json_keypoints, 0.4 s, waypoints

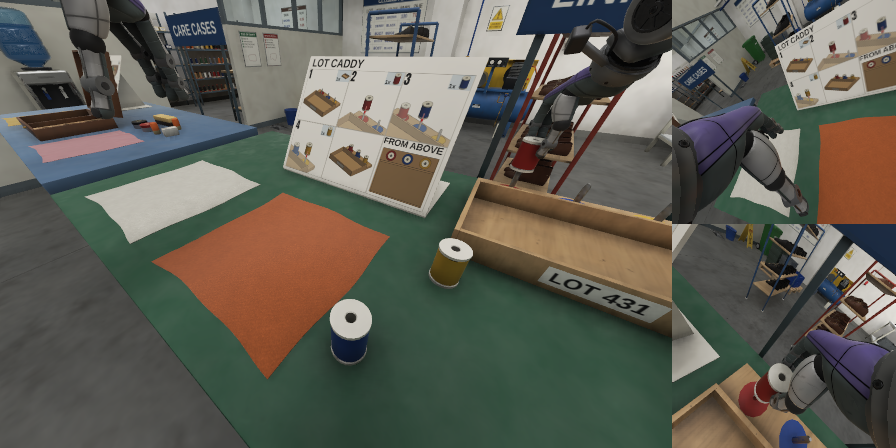R 711 -355 124, 1 2 -100, 97 -25 1, 31, tips 15 21 124, 21 70 126, 4 63 125, -12 61 122. L 521 258 228, 0 0 -100, -100 0 0, 96, tips 15 12 123, 21 -106 124, 4 -106 125, -13 -107 122. Base. Camera 235 7 269, 80 6 -60, 8 -100 0
{"right": {"points": [710.0, -357.1, 244.4, 686.6, -348.3, 124.3, 736.0, -360.9, 124.5], "thumb": [15.0, 20.8, 124.4], "index": [21.0, 70.1, 125.7], "middle": [4.5, 63.4, 125.0], "ring": [-12.3, 60.9, 121.7]}, "left": {"points": [521.4, 258.3, 348.4, 463.4, 258.3, 228.4, 579.4, 258.3, 228.5], "thumb": [15.1, 12.0, 123.1], "index": [21.1, -105.7, 124.2], "middle": [4.0, -106.2, 125.3], "ring": [-12.5, -106.9, 121.5]}, "base": [0.0, 0.0, 0.000]}

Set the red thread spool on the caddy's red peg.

{"right": {"points": [710.5, -357.7, 217.1, 694.2, -350.3, 97.1, 729.1, -359.2, 97.2], "thumb": [16.1, 32.0, 122.3], "index": [20.4, 60.8, 123.6], "middle": [4.7, 61.7, 124.5], "ring": [-12.3, 61.1, 121.7]}, "left": {"points": [521.4, 258.2, 348.5, 463.4, 258.1, 228.4, 579.4, 258.2, 228.5]}, "base": [-0.2, -0.1, 0.000]}
